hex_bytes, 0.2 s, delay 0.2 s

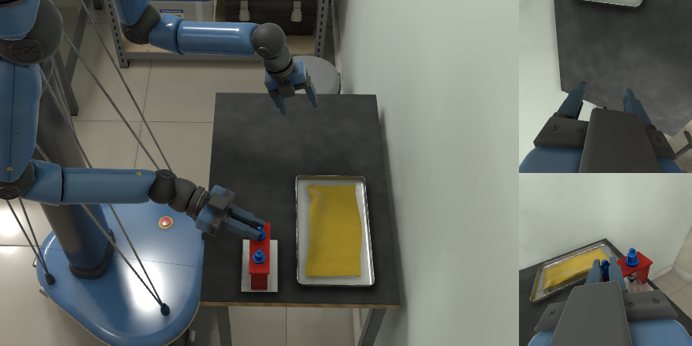R -7 1217 726, 91 20 -36, -37 0 -93, 17. L 96 1215 1082, 34 94 0, -94 34 1, 70. Base. Camera 1335, 0 81 58, 100 0 0

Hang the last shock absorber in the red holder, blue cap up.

800800800800800800B22800800800800800800413800800800
